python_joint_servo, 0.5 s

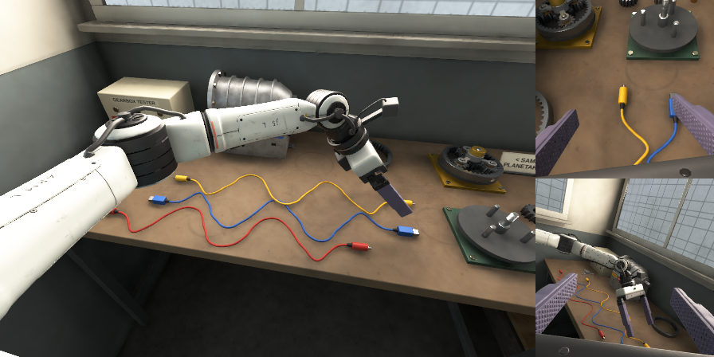R joints 0 50 62 117 -46 90 -34, 316 -335 1205, 50 86 -7, 86 -49 14, 128. L joints 82 10 -83 63 -83 51 -24, 609 -119 915, 22 -65 -73, -95 -32 0, 128. Torso joints 320. Base. Head 18 42. Camera 150 25 1296, 71 22 -67, 30 -95 0
right.servo_j([0.001, 0.875, 1.090, 2.038, -0.808, 1.566, -0.592])
right.gripper.move(0.128)
left.servo_j([1.425, 0.175, -1.453, 1.107, -1.456, 0.883, -0.417])
left.gripper.move(0.128)
torso.move(0.320)
base.move(0.000, 0.000, 0.000)
head.move(0.308, 0.734)

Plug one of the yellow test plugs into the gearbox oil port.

left.servo_j([1.411, 0.102, -1.422, 0.977, -1.408, 0.921, -0.549])
left.gripper.move(0.088)
head.move(0.306, 0.733)
